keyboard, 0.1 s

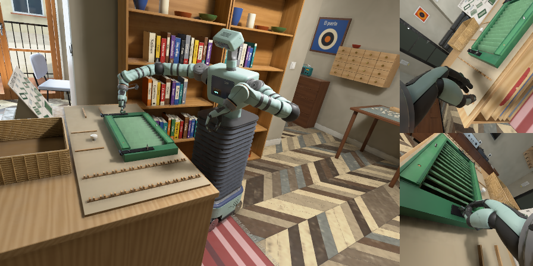R -417 532 1420, 0 100 0, 0 0 -100, 0, tips 27 66 79, 24 92 102, 5 34 54. L 114 410 983, 0 100 0, 94 0 35, 12, tips 12 -27 104, 20 -51 105, 6 -52 105. Base. Camera 600, 5 40 91, 99 -13 0

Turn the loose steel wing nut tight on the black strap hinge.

R> a6 w4 L> x1
